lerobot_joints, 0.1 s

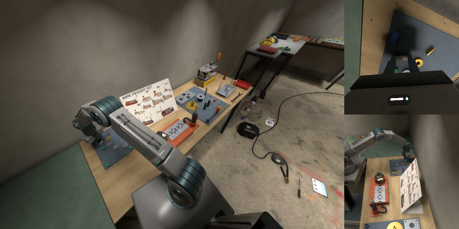R joints -24 61 11 70 -13 50 1, 614 319 32, 0 0 -100, 59 -80 0, 33. Torso joints 594. Base. Camera -9 108 765, 57 -36 -73, -54 -84 0
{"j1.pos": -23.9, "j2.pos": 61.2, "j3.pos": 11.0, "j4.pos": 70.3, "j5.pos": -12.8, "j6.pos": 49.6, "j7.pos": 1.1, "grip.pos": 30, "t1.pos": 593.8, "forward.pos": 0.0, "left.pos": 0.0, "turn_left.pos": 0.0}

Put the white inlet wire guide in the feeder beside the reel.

{"j1.pos": -23.1, "j2.pos": 57.6, "j3.pos": 11.3, "j4.pos": 72.5, "j5.pos": -12.3, "j6.pos": 51.1, "j7.pos": 0.8, "grip.pos": 17, "t1.pos": 593.8, "forward.pos": 0.0, "left.pos": 0.0, "turn_left.pos": 0.0}
